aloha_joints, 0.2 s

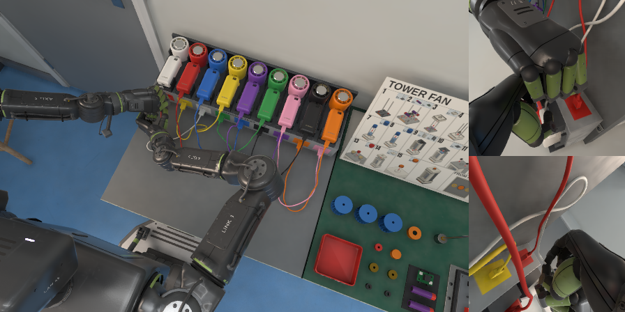R joints 87 14 -117 104 -7 -43 -8, 528 108 71, 97 22 -5, -21 83 -51, 0, tips 18 40 106, 19 50 107, 7 45 63, -10 43 56, -22 42 51. L joints 94 50 -113 112 11 -20 11, 564 113 94, 86 0 -50, 0 100 1, 2, tips 18 -34 107, 18 -57 109, 7 -45 63, -10 -43 56, -22 -41 51. Torso joints 343. Base. Camera 174 -274 951, 30 10 -95, 34 -94 1
[1.638, 0.878, -1.975, 1.960, 0.187, -0.353, 0.185, 0.02, 0.018, -0.034, 0.107, 0.018, -0.057, 0.109, 0.007, -0.045, 0.063, -0.010, -0.043, 0.056, -0.022, -0.041, 0.051, 1.526, 0.245, -2.036, 1.816, -0.126, -0.751, -0.134, 0.00, 0.018, 0.040, 0.106, 0.019, 0.050, 0.107, 0.007, 0.045, 0.063, -0.010, 0.043, 0.056, -0.022, 0.042, 0.051, 0.343, 0.000, 0.000, 0.000]

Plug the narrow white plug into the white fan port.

[1.641, 0.875, -1.977, 1.957, 0.191, -0.352, 0.184, 0.00, 0.019, -0.046, 0.099, 0.021, -0.045, 0.102, 0.007, -0.045, 0.063, -0.011, -0.043, 0.056, -0.021, -0.041, 0.051, 1.527, 0.246, -2.036, 1.816, -0.125, -0.751, -0.134, 0.00, 0.019, 0.048, 0.101, 0.021, 0.042, 0.103, 0.007, 0.045, 0.063, -0.011, 0.043, 0.056, -0.022, 0.042, 0.051, 0.343, 0.000, 0.000, 0.000]
